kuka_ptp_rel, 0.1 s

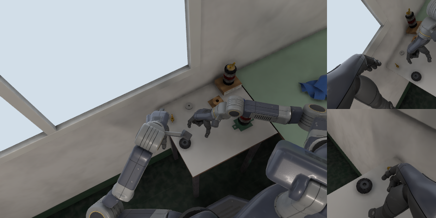R joints 42 56 -87 95 60 -53 29, 480 -11 99, -19 33 -92, 87 49 -1, 50, tips 15 2 125, 15 91 125, 6 43 74, -10 40 65, -21 38 59. L joints 48 82 -51 113 78 -96 27, 442 148 339, 0 0 -100, -87 50 0, 96, tips 15 12 123, 21 -106 124, 4 -106 125, -13 -107 122, -28 -104 102. Torso joints 535. Base. Camera 36 242 1247, 47 -12 -87, -44 -89 -11

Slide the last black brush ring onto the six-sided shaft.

R: PTP_REL {A1 -3.71, A2 -0.63, A3 1.03, A4 -5.23, A5 5.43, A6 1.69, A7 -6.13}
R: GRIP(50.4)
L: PTP_REL {A1 -0.03, A2 0.07, A3 0.06, A4 -0.03, A5 0.06, A6 -0.04, A7 0.03}
